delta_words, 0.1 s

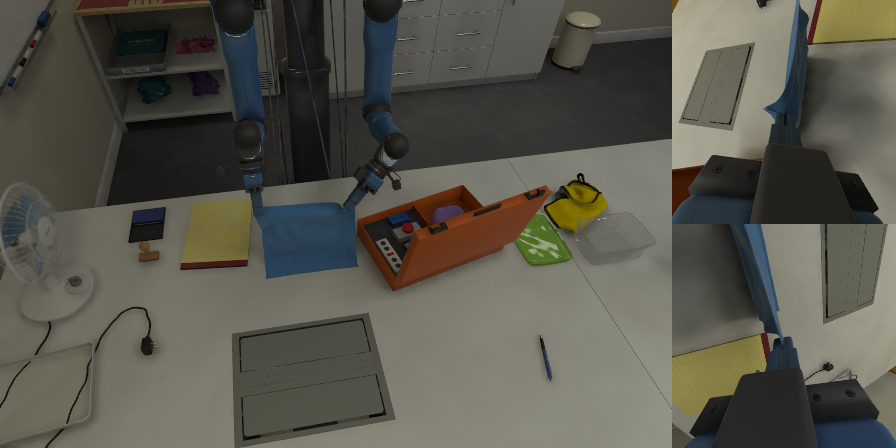R -227 965 933, 7 91 -41, 15 -42 -90, 2. L 35 990 980, -61 67 -42, -16 42 89, 2. Base. Camera 1182, 0 74 67, 100 0 0

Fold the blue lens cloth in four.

R left 3 down 14 away 17 tipaway 2 tipleft 1 close 1 L left 2 down 14 away 17 tipaway 2 close 2
